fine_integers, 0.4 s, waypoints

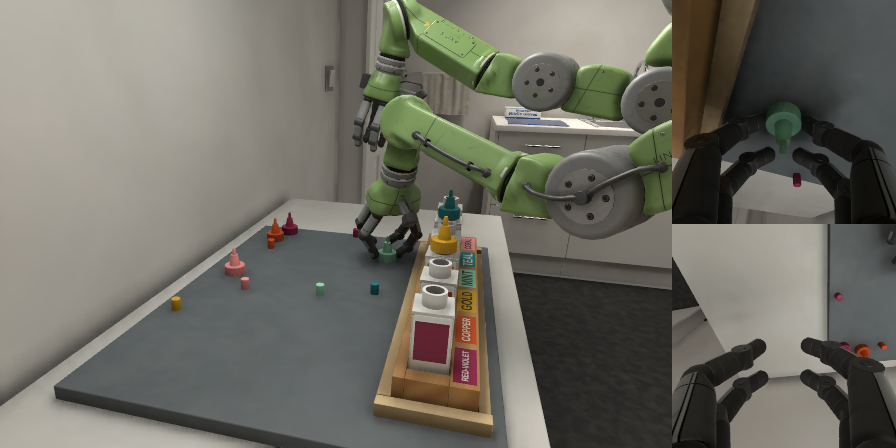R 590 -396 206, 23 -8 -97, 17 99 -4, 33, tips 18 -24 146, 18 24 146, -18 24 147, -18 -25 147. L 519 -192 41, 15 -32 -94, 90 44 0, 29, tips 18 22 146, 18 -23 146, -18 -16 144, -18 17 144. Base. Camera 403 651 355, 23 -92 -31, -97 -25 2
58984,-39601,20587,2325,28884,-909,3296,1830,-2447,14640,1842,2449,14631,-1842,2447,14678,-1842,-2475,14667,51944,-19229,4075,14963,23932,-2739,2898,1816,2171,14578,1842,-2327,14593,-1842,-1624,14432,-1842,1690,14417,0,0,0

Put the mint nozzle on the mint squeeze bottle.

59000,-39612,20573,2325,28887,-906,3286,1823,-2479,14631,1842,2486,14664,-1842,2486,14692,-1842,-2524,14686,51885,-19243,4689,14962,23931,-2738,1331,1814,1353,14359,1842,-927,14193,-1842,-1005,14217,-1842,1018,14204,5,-3,-2
